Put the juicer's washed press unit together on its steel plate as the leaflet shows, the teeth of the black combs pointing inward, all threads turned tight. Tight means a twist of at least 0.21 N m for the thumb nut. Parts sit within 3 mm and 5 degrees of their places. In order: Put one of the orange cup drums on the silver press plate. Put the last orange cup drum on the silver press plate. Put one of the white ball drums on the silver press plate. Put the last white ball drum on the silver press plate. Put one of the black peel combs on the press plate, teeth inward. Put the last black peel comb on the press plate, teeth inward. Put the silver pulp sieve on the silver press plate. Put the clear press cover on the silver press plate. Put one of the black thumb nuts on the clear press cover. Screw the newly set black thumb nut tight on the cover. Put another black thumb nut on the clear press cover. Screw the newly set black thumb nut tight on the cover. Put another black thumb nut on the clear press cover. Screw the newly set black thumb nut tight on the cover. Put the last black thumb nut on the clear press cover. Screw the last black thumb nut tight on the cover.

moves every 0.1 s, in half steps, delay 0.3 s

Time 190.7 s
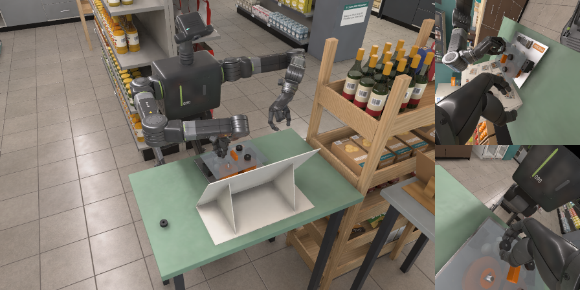C538 R502721516499600500454500589021t515529624i524564625m506565625r490540560l479540555e441674492 L568703539526588459591491540045t515483624i524424625m506423625r490460566l479461559e596672638

R497498500500614500500t501514496i498493498m499492497l500501498
R497498500500616500500t501512496i499494498e394484492
R497498500500616497500t501512497r499501499l500501499
R497498500500612497500m500493498
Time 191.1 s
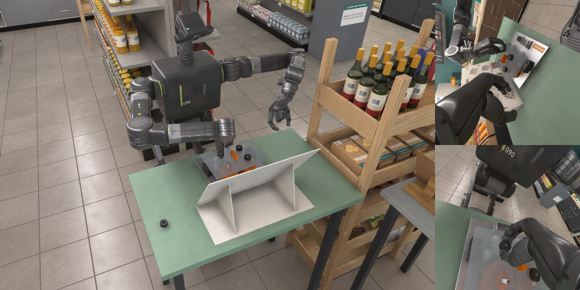C538 R502721516499600500508500600021t515529624i524564625m507566625r490541558l479541553e430674489 L568703539526588459591491540045t515483624i524424625m506423625r490460566l479461559e596672638

R497498500500600497500t501514496m500492497r499502499e432444512
R497498500501592498500t501515496i498493498
R497498500500584500500e471428516
R497498500500576500500
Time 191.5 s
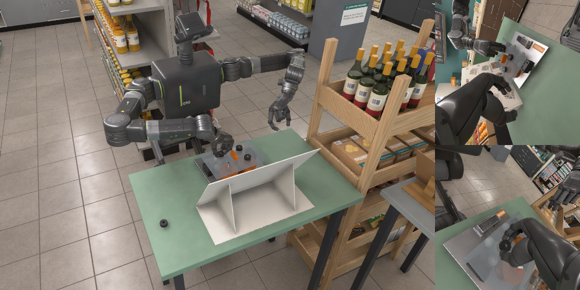C538 R502721516500600500581500558021t515528624i524564625m506565625r490542556l478542551e408667489 L567703539526588459591491540045t515483624i524424625m506423625r490460566l479461559e596672638

R498500496500574500500e505436516
R498500499500574503500t504512497i499494499
R497500500500576503500
R497500500500578500500
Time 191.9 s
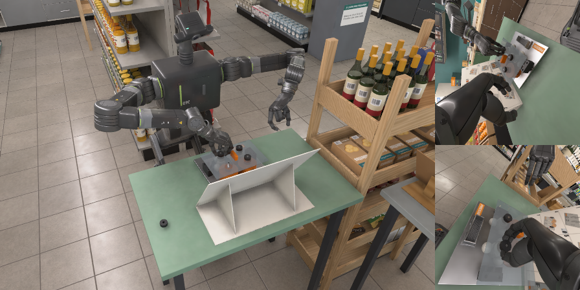C538 R502721516500600500600500508021t514529624i524564625m506566625r490543556l478542551e404654492 L568703539526588459591491540045t515483624i524424625m506423625r490460566l479461559e596672638

R497500500500586500500e557486500
R497500500500600500500t501511497m500493497
R497500500500612500500t500510497i499494498m500493498e609472513
R499500502500616500500
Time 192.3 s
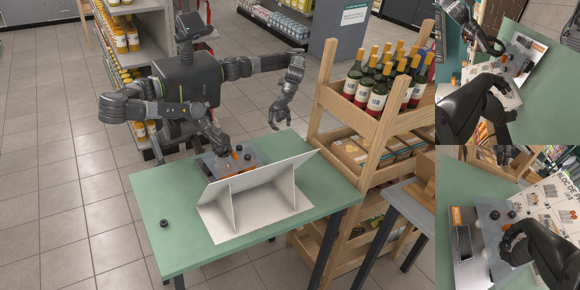C538 R502721516500600500589500455021t516529624i524565626m506566625r490543556l478542551e412650493 L568703539526588459591491540045t515483624i524424625m506423625r490460566l479461559e596672638

R497498500499614502500
R497498500499616502500t501513497e613496529
R497498500500606500500t501507498i500497499m500496498
R496498502500588500500t500501500i500499500m500499500
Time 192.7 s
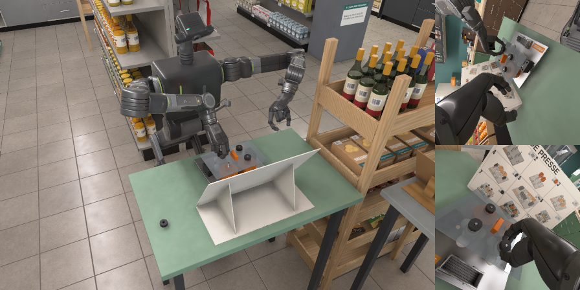C538 R502721516500600500531500405022t515528624i524564625m507566625r490543556l478542551e434646496 L568703539526588459591491540045t515483624i524424625m506423625r490460566l479461559e596672638

R496500502500548500500t500499500i500501500m500501500
R496498502500496500500t500498500i499502500m500501500
R496498502500448500500t500498500i499502500m500502500e467490491
R494498501500412500500t500497500i500503500m500503500
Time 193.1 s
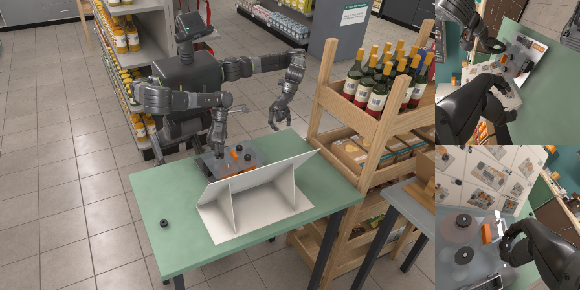C538 R502721516500600500473500404024t515527624i524565625m507567626r490543556l478542551e447647500 L568703539526588459591491540045t515483624i524424625m506423625r490460566l479461559e596672638

R496496499500392500500t500497500i500503500m500503500e409494475
R496492499500386500500
R497488500501384498500e381510480
R497488500501386498500i500501500r500500503l500498502e379514486
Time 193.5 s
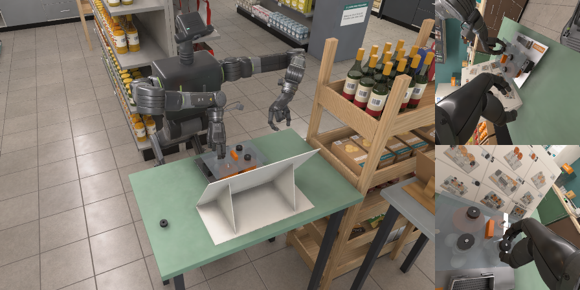C538 R502722517500600500515500401029t515525624i524568625m507569625r490543556l478542551e441646498 L567703539526588459591491540045t515483624i524424625m506423625r490460566l479461559e596672638

R498490499501392498500r500499504l501498503e395512495
R498494499500406497500r501497505l501498506e420506501
R498496499501416498500r500498505
R498498499501422498500r500499505
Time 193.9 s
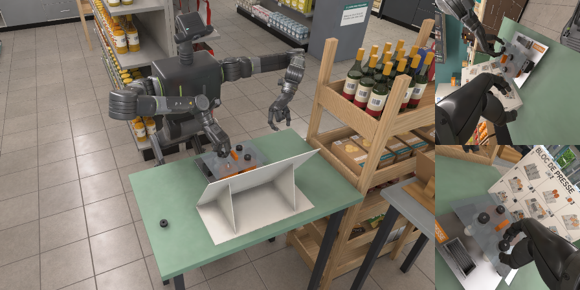C538 R501720517499600500586501449032t515523624i524570625m507571625r490542558l478540553e413648493 L567703539526588459591491540045t515483624i524424625m506423625r490460566l479461559e596672638

R500496497501426498500l500500502
R500496497500430497500l500500502e483554485
R500498497500426497500r500500502e494586478
R497500498500416500500e512616474
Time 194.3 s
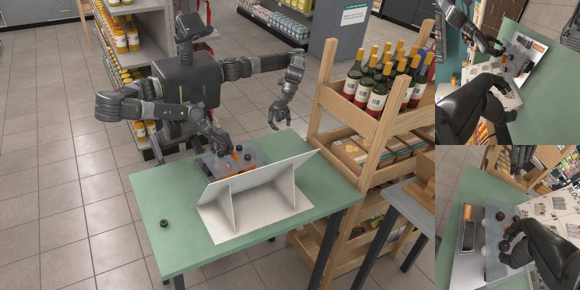C538 R501720516499600500600501503032t515523624i524571625m507571625r490540564l479539558e405650493 L568703539526588459591491540045t515483624i524424625m506423625r490460566l479461559e596672638

R497500498500408500500e533604479
R497502500500400500500m500501500
R499502502500392500500
R500504503500388500500e591528498
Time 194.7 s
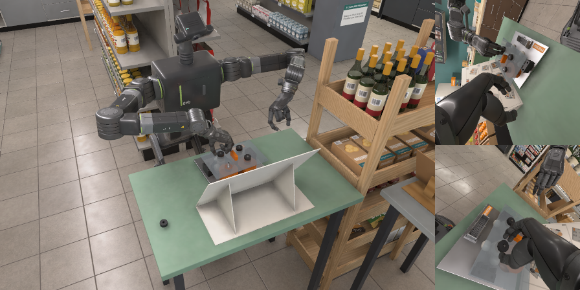C538 R501720516499600500583500556032t515523624i524571625m507570625r490540566l478539559e407669489 L567703539526588459591491540045t515483624i524424625m506423625r490460566l479461559e596672638

R502508501500386500500t500501500i500498500m500498500
R500506500498386499500t500504500i500495500m500495500e606506511
R497504500498386499500i500495500
R497502500498402499500t500504500i500495500m500495500e583492519
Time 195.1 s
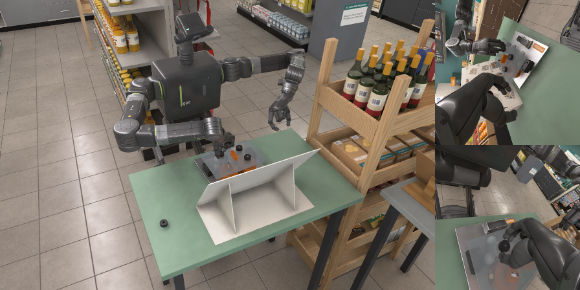C538 R502721516500600500521500598032t515523624i524570625m507571625r490540566l478539559e424677488 L568703539526588459591491540045t515483624i524424625m506423625r490460566l479461559e596672638

R497500500499422502500t500504500i500499500e566474519
R496498499499474502500t501507499i499495499m500497499r500500499
R497500498497524500500t502517495i499490497m499492497r500500497l501500497e484484495
R496500499498570499500t502522492i498487496m499490495
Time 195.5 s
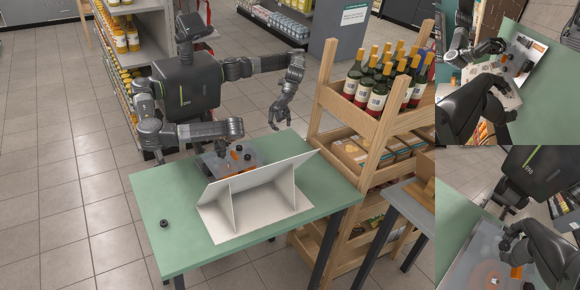C538 R502721516500600501455499589024t515527624i524567626m507566626r490540566l478539559e441675492 L568703539526588459591491540045t515483624i524424625m506423625r490460566l479461559e596672638

R496498499498598499500t502519494i498489497m499491496r500500497
R496498499500614500500i498488497m500490497r500500497l501500498
R496498499500616500500t504518495m500491497l501500498
R496498499500618500500t504517495i499489497r500500497l500500498e394484496
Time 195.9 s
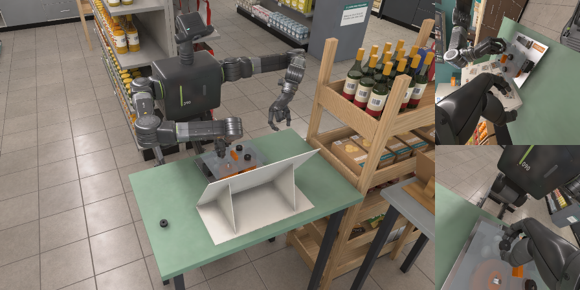C538 R502722516500600500490500599021t513529624i524566625m506565625r490540563l479539557e432674489 L568703539526588459591491540045t515483624i524424625m506423625r490460566l479461559e596672638

R496498499500616500500t504515496i499490497m500492497r500500497l500500498
R496498502500608497500t504513497i498491498l500500498e417454508
R496498502500596497500t504512497i498492498m500493498r500501497l500501498e442424515
R496498502500588497500t504511497m500494498e468390523
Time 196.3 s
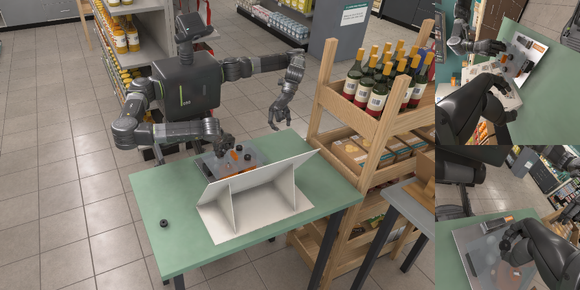C538 R502722516499600500557501582021t513529624i524565626m506565625r490540560l479539554e417674488 L568703539526588459591492540045t515483624i524424625m506423625r490460566l479461559e596672638

R496498502501582498500t504510498i499493498l500501499
R496500499500576500500t507509498i499494498m498495498r500501499l500501499
R497502500502570501500t506507499
R496500502502572501500r499501499l500501499
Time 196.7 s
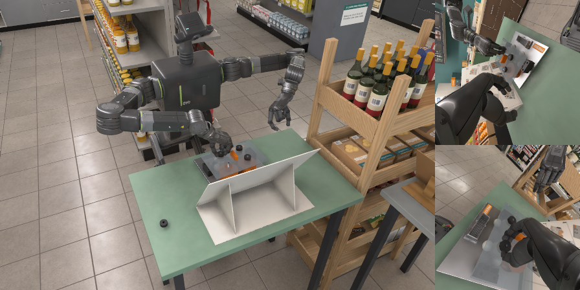C538 R502721516501600499597500525022t512529624i524565626m507566626r490541557l479540552e405655492 L567703539526587459591491540045t515483624i524424625m506423625r490460566l479461559e596672638

R495500504500576500500t503509498r499502499
R496500502500580500500t503510497i498492498m500494498
R498500503500592500500
R498500503500606500500
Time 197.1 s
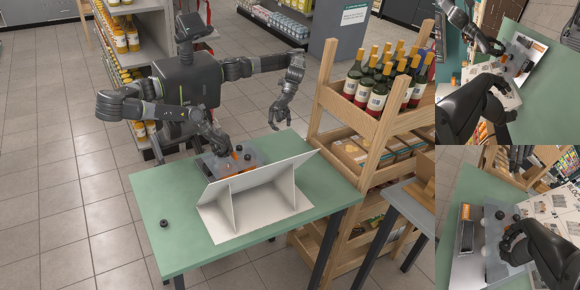C538 R502722516500600500597501475022t515529624i524566626m506565625r490542556l478542551e408648494 L568703539526588459591491540045t515483624i524424625m506423625r490460566l479461559e596672638

R499500504499612502500t502512497i499490498m500493498e618480515
R499498504499614502500t502514496i499489497m500493497
R498498503499614502500e618486532
R498500503497612500500t502511497i498492498m500495498
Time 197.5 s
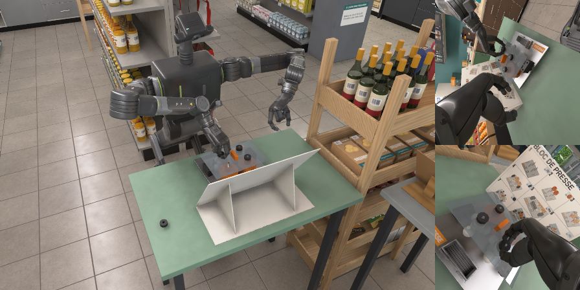C538 R502722516500600501558501418022t516528624i524566626m506565625r490543556l478542551e425646495 L568703539526588459591491540045t515483624i524424625m506423625r490460566l479461559e596672638

R498498503499598502500t501504499i499497499m500498499
R498498503500576500500t501500500i500501500m500501500
R499498502500544500500t501499500i500501500m500501500
Rt501498500i500502500m500501500
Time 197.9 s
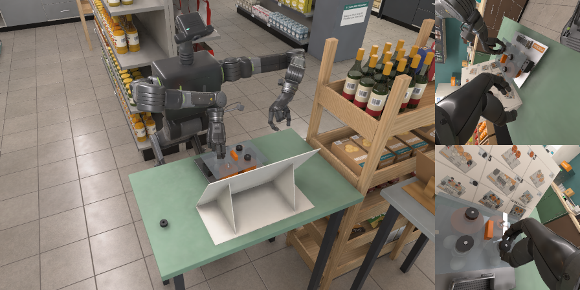C538 R502722516500600500493500400022t515528624i524565626m506564625r490543556l478542551e441644499 L568703539526588459591491540045t515483624i524424625m506423625r490460566l479461559e596672638

Rt501498500i500502500m500502500
Rt501496500i500504500m500504500
Rt500497500
Ri500503500m500503500r500499502l500499501
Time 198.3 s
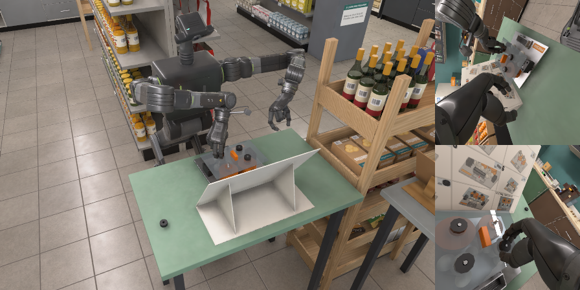C538 R502722516500600500467500406027t515526624i524568626m506567625r490543556l478542551e449646501 L568703539526588459591491540045t515483624i524424625m506423625r490460566l479461559e596672638

R497500500500496500500r500498506l501498505
R497500500500488500500r500499504l500499504
R497498500500472500500i499500500r501497504l501498504e484492495
R497498500500454500500r501498504l501498503
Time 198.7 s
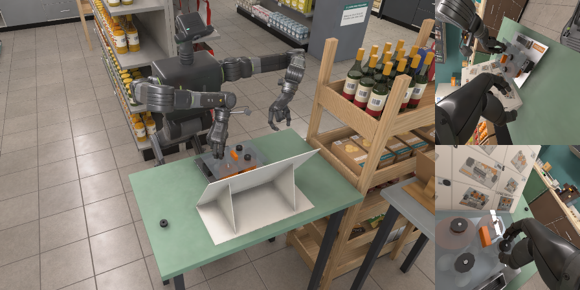C538 R502722516500600500468500405033t515523624i524572626m506571625r490542558l478541552e449646501 L568703539526588459591491540045t515483624i524424625m506423625r490460566l479461559e596672638

R496496502501432498500l501499503
R494496501501406498500r500500502e424494479
R496492499500390500500r499501501l500500501
R496490499500382500500r499501501l500500501e382504475
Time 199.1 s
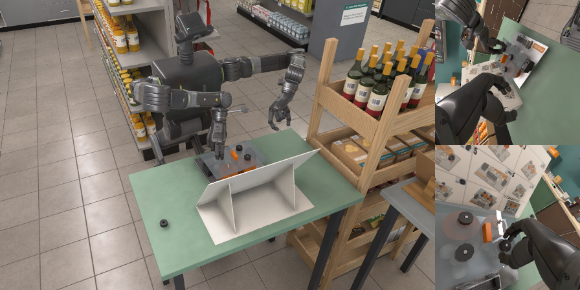C538 R502722517500600500498500400033t515523624i523572626m506571625r491539564l479538557e443645499 L568703539526588459591492540045t515483624i524424625m506423625r490460566l479461559e596672638

R497490500501384498500r500501501l500500501e378516480
R497490500501388498500r500500501e385520487
R497494500501396498500r500500501e411510499
R497496498501412498500
